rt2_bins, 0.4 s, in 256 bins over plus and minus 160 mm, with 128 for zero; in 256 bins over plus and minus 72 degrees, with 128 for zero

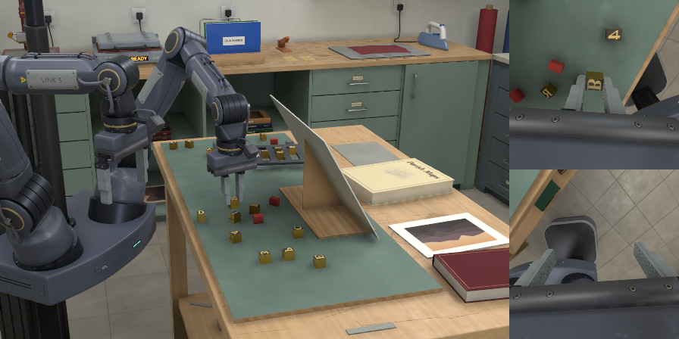R 380 -246 1094, 0 0 -100, -1 -100 0, 110. L 460 75 958, 2 1 -100, -61 -79 -2, 23. Base. Camera 1107 -1228 1587, -39 85 -36, 91 41 0

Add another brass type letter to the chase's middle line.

0 128 128 128 128 128 128 0 92 209 129 129 127 120 255 128 128 128
